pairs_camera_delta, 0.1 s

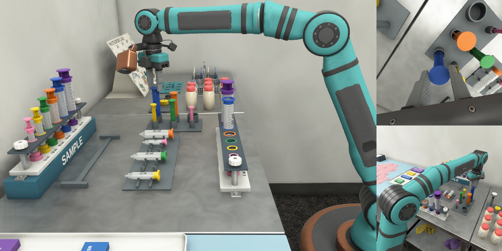R -119 -139 1174, 4 93 36, 76 20 -62, 32. Camera 430, -4 -93 -36

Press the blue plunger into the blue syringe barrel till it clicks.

position x=-1 y=-11 z=-5 grip=-32
